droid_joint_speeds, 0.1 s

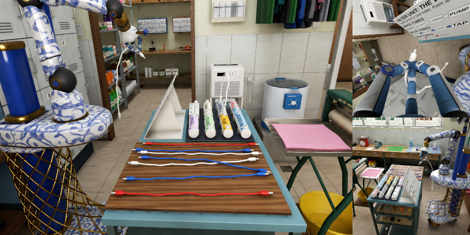R joints 1 -18 17 122 48 62 128, 334 258 1218, 14 65 -75, -60 -54 -59, 0, tips 0 -8 148, 5 3 146, -7 6 148. Torso joints 563. Base. Camera 694 -965 1345, -13 92 -37, 99 13 -4

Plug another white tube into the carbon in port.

[0.00, 0.00, 0.00, 0.00, 0.00, 0.00, 0.00, 1.00, 0.000, 0.000, 0.000, 0.000, 0.000, 0.000, 0.000, 0.000, 0.000, 0.000, 0.000, 0.050, 0.00]
